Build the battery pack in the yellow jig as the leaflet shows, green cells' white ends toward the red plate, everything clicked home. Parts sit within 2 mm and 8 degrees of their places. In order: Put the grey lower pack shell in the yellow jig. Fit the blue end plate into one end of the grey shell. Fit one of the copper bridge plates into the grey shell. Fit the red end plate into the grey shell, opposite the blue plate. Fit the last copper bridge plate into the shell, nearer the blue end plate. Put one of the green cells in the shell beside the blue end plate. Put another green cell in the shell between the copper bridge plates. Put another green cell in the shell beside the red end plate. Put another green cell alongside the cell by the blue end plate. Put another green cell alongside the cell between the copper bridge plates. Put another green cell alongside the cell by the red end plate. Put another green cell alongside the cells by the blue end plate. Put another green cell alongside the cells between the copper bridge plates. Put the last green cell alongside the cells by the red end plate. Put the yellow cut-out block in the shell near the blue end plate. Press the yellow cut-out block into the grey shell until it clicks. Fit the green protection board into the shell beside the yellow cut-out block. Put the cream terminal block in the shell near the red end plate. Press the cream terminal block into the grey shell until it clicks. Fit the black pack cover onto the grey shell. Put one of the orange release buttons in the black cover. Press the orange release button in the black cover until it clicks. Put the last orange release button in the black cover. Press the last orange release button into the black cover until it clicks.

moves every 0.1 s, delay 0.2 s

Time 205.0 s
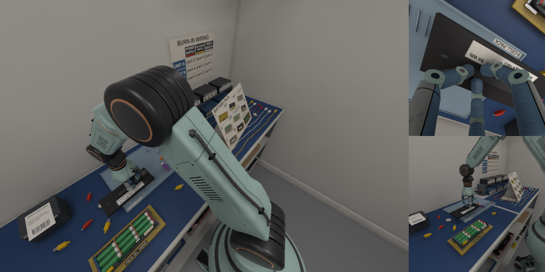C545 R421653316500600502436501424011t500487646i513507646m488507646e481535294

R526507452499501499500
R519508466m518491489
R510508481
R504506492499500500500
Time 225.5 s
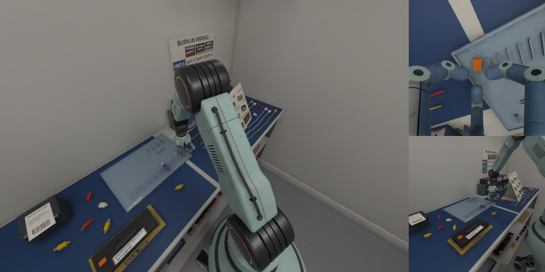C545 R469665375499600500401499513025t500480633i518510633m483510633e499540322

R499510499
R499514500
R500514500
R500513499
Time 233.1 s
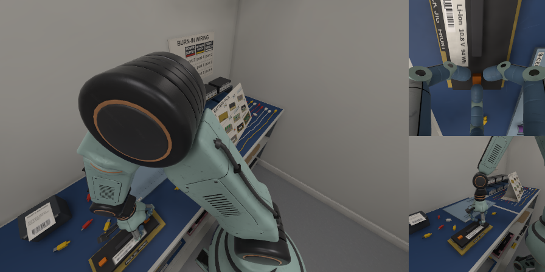C545 R439661281499600500467500594022t500482633i516509632m483510635e487527279

hold
hold
R500493500t500494500i505503500m495503500
R501484499t500485502i515509505m485509505
R508473493t500483506i516509507m484509507
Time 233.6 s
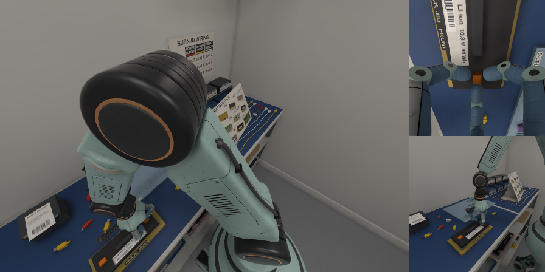C545 R439661281499600500467500594021t500482633i516509632m484509633e488527279

R516466486500500499500t500487506
R521464482
R521466481
R517475485
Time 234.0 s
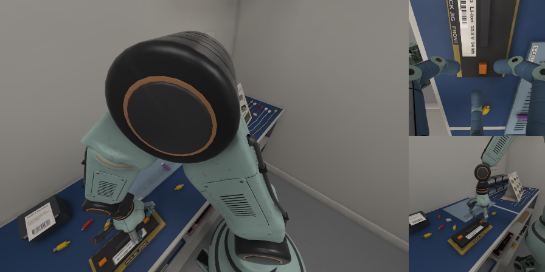C545 R443650278500600500467500594055t500465638i531518639m469518639e498521277

R511485490
R505493495
hold
hold
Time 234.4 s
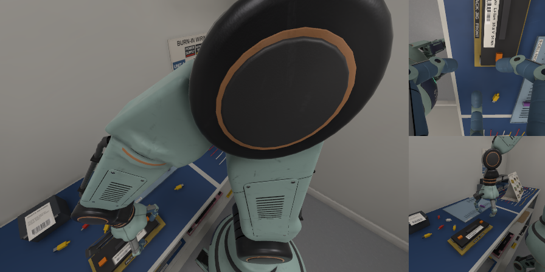C545 R450639272500600500467500594059t500462640i533519639m467519640e512517275

hold
hold
hold
hold
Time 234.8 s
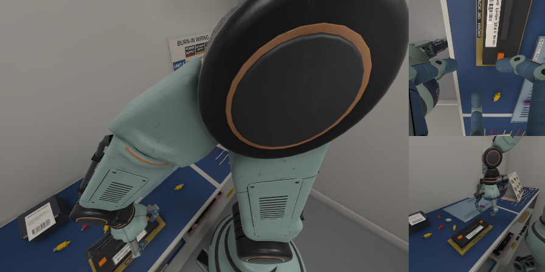C545 R450639272500600500467500594059t500462640i533519639m467519640e513516275

hold
hold
hold
hold
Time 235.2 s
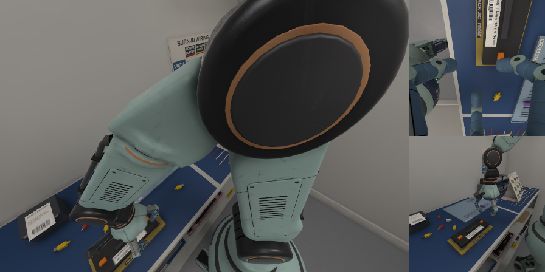C545 R450639272500600500467500594059t500462640i533519639m467519640e513516275

hold
hold
hold
hold
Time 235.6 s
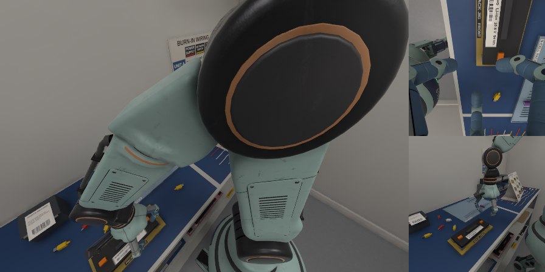C545 R450639272500600500467500594059t500462640i533519639m467519640e513516275

done
